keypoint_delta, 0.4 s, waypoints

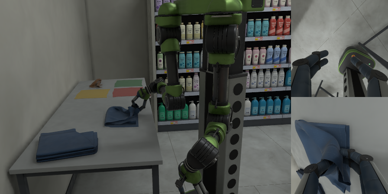R -91 607 1688, -49 87 -7, 87 49 5, 1, tips 0 -9 142, 12 9 144, -12 10 144. L 149 670 819, 8 100 -4, -70 8 71, 56, tips 0 37 145, 12 -36 147, -12 -36 147. Base. Camera 1452, -1 30 95, 100 4 0

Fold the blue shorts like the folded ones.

R506505500504503501496498501t500519489i500486494m500485493 L499500501505500495499499502t500500500i500500500m500500500 B500500500
